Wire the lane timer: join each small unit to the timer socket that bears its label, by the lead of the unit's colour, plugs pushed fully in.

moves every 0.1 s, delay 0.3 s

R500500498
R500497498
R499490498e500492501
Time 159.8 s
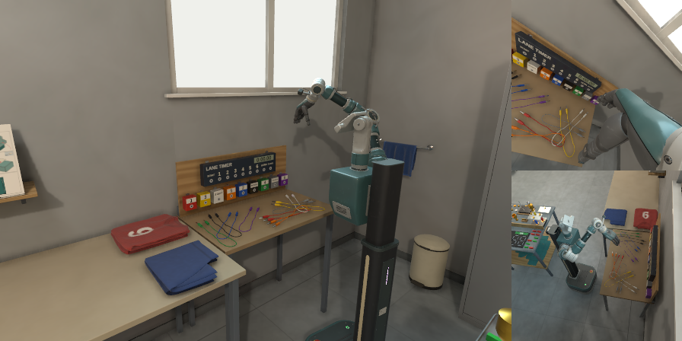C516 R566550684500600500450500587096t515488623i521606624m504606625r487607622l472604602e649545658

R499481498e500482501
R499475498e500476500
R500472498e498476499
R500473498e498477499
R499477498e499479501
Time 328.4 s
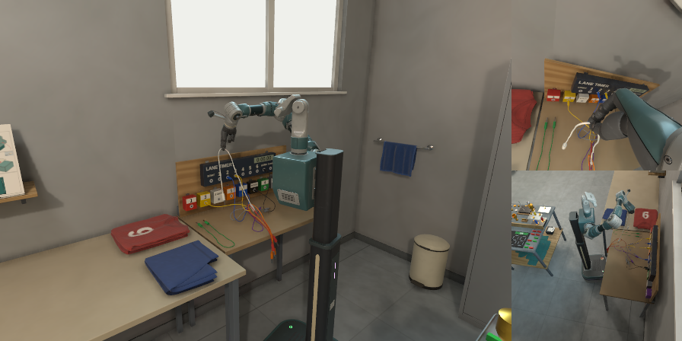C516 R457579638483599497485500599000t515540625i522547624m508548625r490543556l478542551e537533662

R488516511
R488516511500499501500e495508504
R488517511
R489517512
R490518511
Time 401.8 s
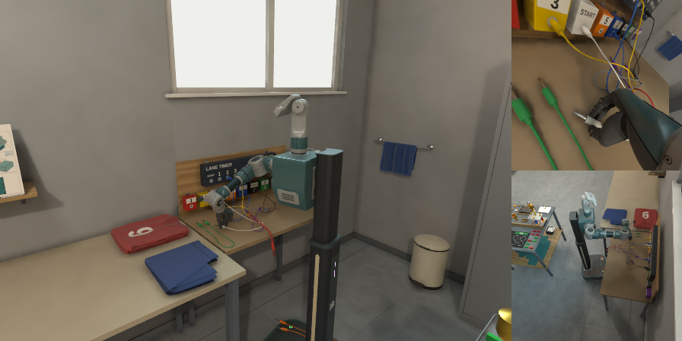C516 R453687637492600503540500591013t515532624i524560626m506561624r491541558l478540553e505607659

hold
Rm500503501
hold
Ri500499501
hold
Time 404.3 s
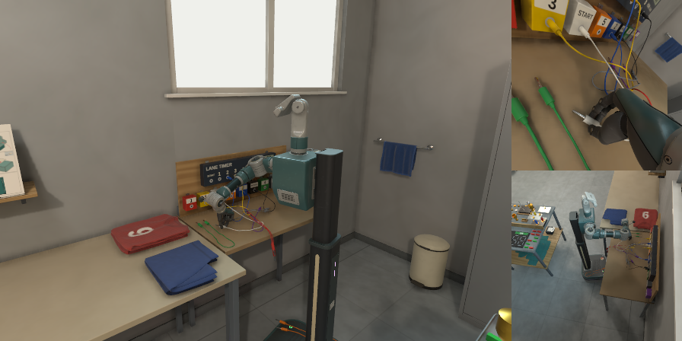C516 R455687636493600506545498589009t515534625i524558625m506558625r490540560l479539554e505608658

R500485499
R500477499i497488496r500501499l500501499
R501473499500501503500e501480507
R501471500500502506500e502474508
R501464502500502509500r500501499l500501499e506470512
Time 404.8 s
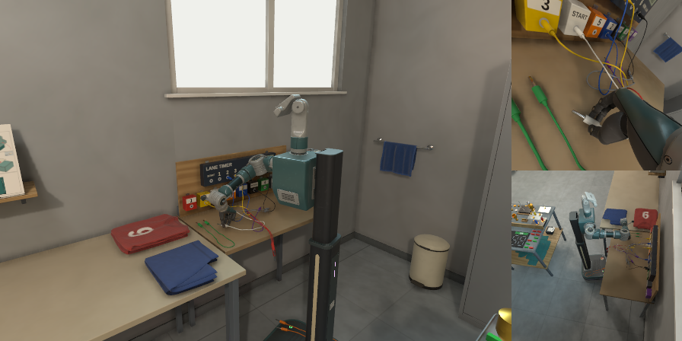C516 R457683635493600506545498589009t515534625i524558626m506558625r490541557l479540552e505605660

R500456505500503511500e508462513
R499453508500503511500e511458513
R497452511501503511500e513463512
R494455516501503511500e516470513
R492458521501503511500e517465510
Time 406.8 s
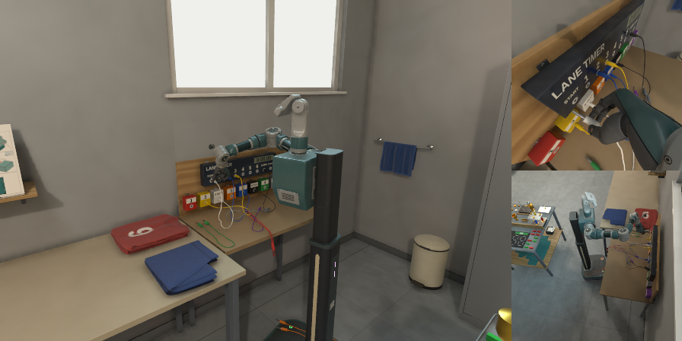C516 R441634674447584514560526575009t515534625i523558626m506558625r490542556l478542551e524572677

R505511504494507495500
R503506501497504497500
R501502499499502499500
hold
hold
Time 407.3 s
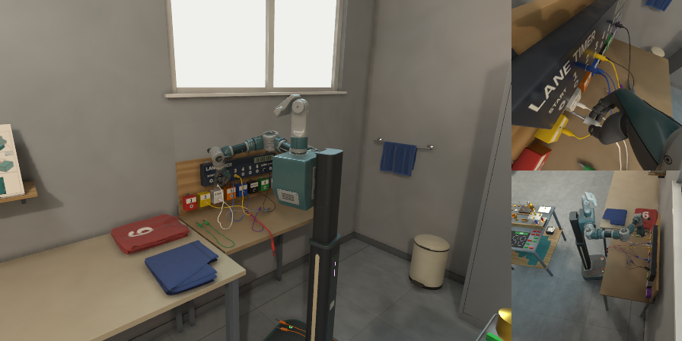C516 R444641678459590511575526561009t514534625i524557626m506559626r490543556l478542551e522577676

hold
R496497504497500498500
R492494509494501495500
R491493511492501494500
R492494509492501495500
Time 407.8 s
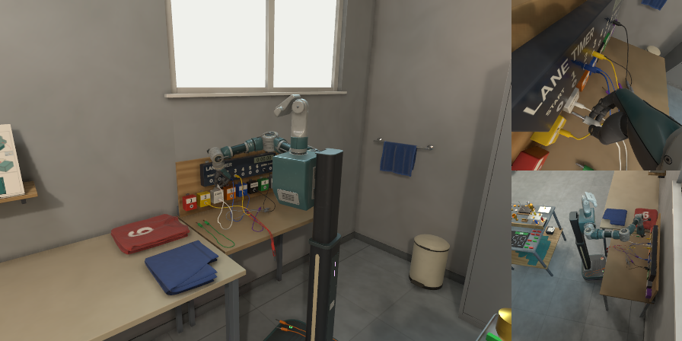C516 R444641678460591510575526560009t514534625i524557626m506559626r490543556l478542551e521577676

R494495506495500497500
R497497504t504520493m499491495
R498499502
R498499502
R498499502
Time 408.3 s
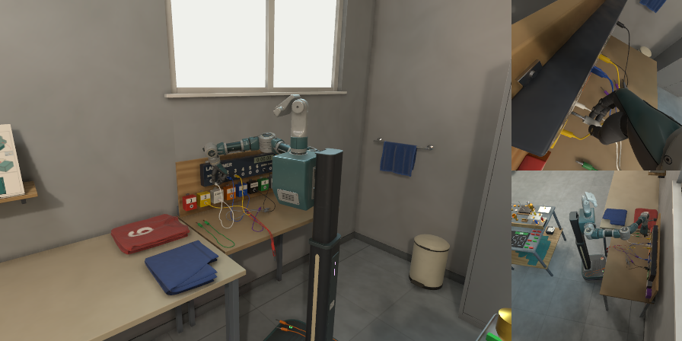C516 R440639683467594501578527557009t514534625i524557626m506559626r490543556l478542551e517577673

R498500502
hold
hold
hold
R501499498t506519493i497487494m500491496
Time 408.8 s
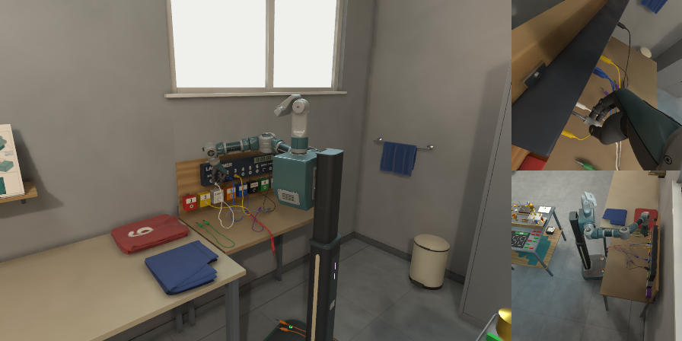C516 R440639683467595500578527557009t513534624i524557626m505559625r490543556l478542551e516578673

R503499496501500500500
R502497496
R501495497
R499495499
R498498501
R497499503
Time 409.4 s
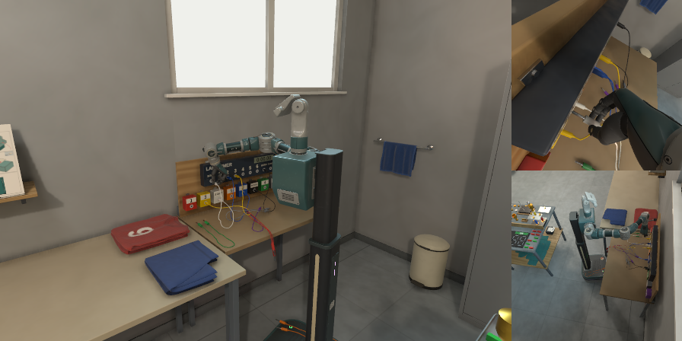C516 R440638682468595501578526557009t515533625i523557625m506558625r490543556l478542551e517577673

R497499504
R497499504
hold
hold
hold
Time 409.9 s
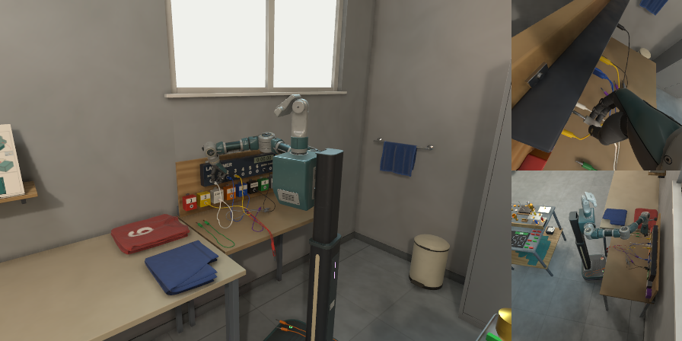C516 R439637683468595501578526557009t513533624i523557625m506558625r490543556l478542551e516577672

R500499499
R503499496501499500500
R503503497502497500500
R503507499503495501500
R501505500502495501500
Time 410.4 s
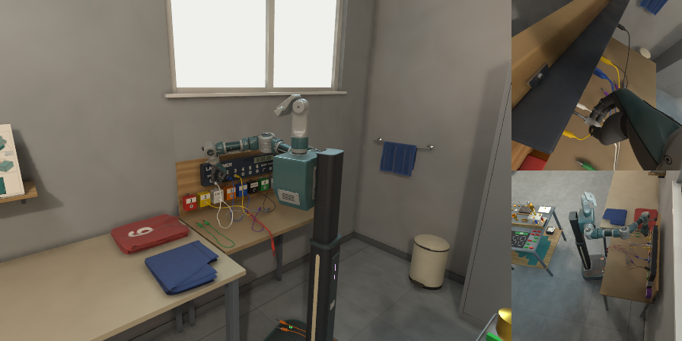C516 R440638683468595501578526557009t514533624i523557625m506558625r490543556l478542551e516577672

R499501501
R497499502
R497499502
hold
Rt505521493m500493497
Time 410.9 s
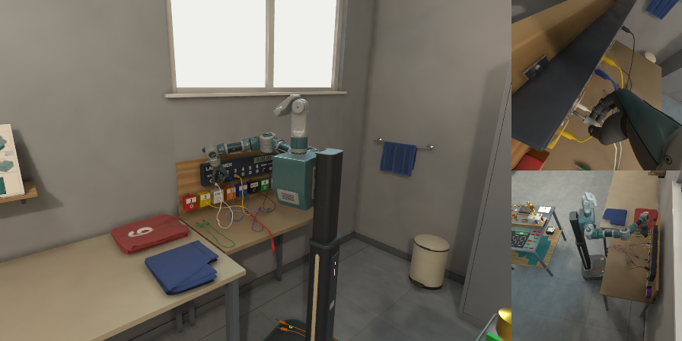C516 R440640684467594501574525562009t514533625i523557625m506558625r490543556l478542551e517578673

hold
R500500499
R500499499
R500496500
R499493501501501501500
R498494502
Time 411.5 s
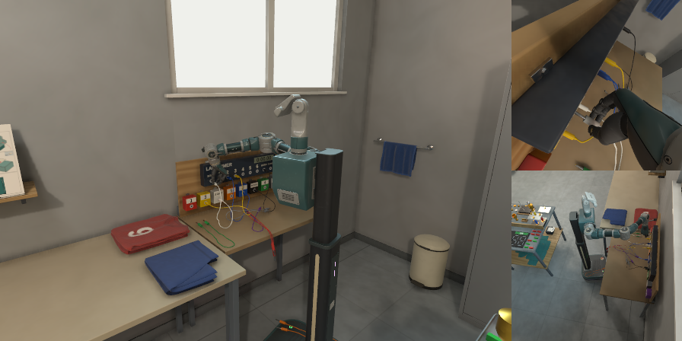C516 R439640684467594501574525562009t515533625i523557625m506558625r490543556l478542551e517578673

R498496502502501501500
R497497503502500501500
R497498503502500502500
R497498503
R499499502
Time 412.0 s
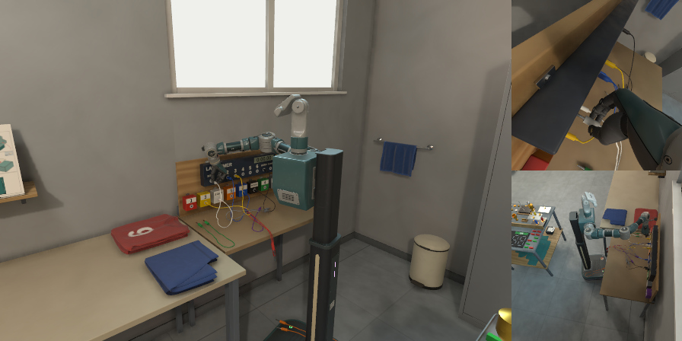C516 R438638685467594503575525562009t514533625i523557625m506557625r490543556l478542551e517577673

hold
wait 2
R500499499t502511497i499493498m500497499
R500500498t501500500i500500501m500499500
R500500497501501500500t500499500i500501500m500501500
R501501496501503500500t500498500i500501500m500502500
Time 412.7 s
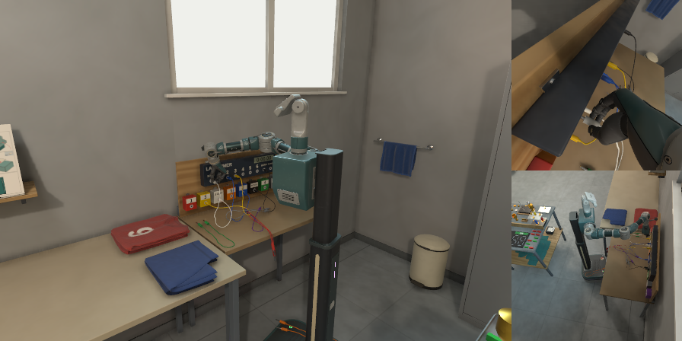C516 R438638686465594504574525562009t515533625i523557625m506557625r490543556l478542551e517577673

R503502493503508502500t500498500i500502499m500502500
R505502489505512503500t500498500i500503500m500503500
R506500489506513503500t500497500i500504500m500503500
R505499491505512502500t500498500m500503500r500499502l500499501
R504500492504510502500t501500500i500502500m500502500r500498504l500499503
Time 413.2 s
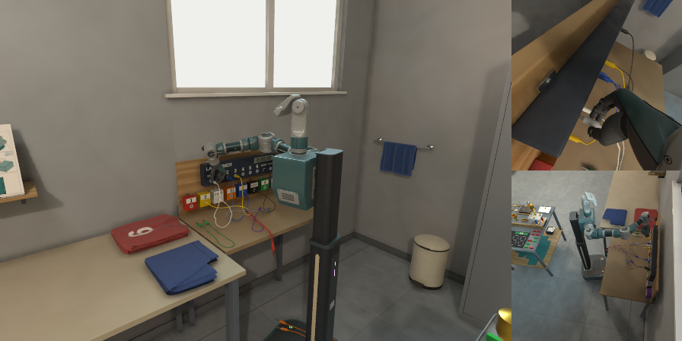C516 R438638685464593509578525557015t514530625i523559625m506560625r490543556l478542551e516577672

R504501492504510502500r501497505l501497504
R504501492505512503500m500501500r500499506l501498505
R504500493505513503500i501501500l501499502
R503500495504509502500t500501500r500500504l500500502
Rr500500502l500500502
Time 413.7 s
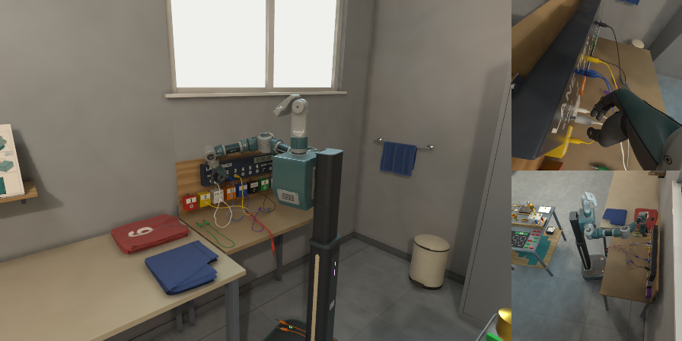C516 R440639682463590524588524542020t515528625i523563626m506563625r490540560l478540554e514578671

Rr500500502
R500499498r500500502
Rl501500502
hold
R500499498
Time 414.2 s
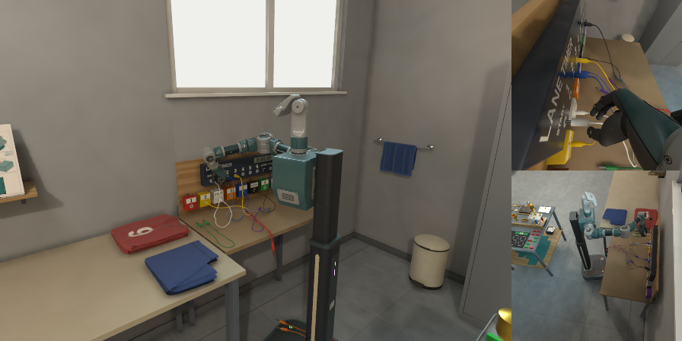C516 R441639681464588532591525533020t515529625i524564626m507564625r490541566l478539558e513578670

R500499497
hold
R500499498
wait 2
R501500500499500500500t500507500i500494500m500496501
hold
R501500500t500507500i500494500m500495500
